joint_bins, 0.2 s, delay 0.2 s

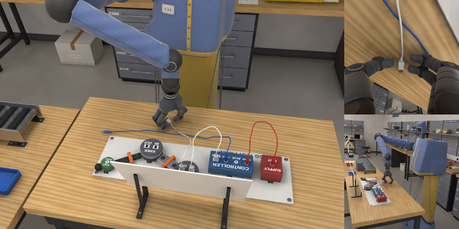R joints 105 7 -120 118 -62 6 -121, 535 60 13, -7 -8 -99, 74 -67 0, 31, tips 0 -27 159, 15 26 160, -15 26 160. Torso joints 719. Base. Camera 1507 421 1028, -69 -25 -68, -30 95 -5

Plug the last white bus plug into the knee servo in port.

127 128 127 129 128 126 128 51 128 128 128 128 128 128 128 128 128 128 128 128 128
